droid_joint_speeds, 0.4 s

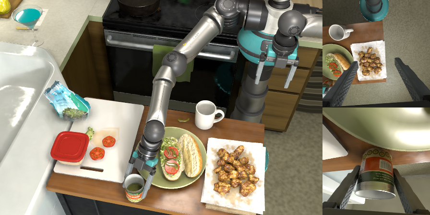R joints 68 38 -76 41 -119 46 -149, 637 -401 958, 54 -20 -82, 34 94 -1, 67. L joints 123 19 -90 94 -58 98 -102, 339 -6 1271, 0 0 -100, 0 100 0, 80. Torso joints 350. Camera 1204 -187 2106, -63 -13 -76, -20 98 0

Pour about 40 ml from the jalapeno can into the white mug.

[0.05, 0.07, -0.01, 0.14, -0.02, 0.08, 0.05, 0.24, 0.00, 0.00, 0.00, 0.00, 0.00, 0.00, 0.00, 0.00, 0.000]
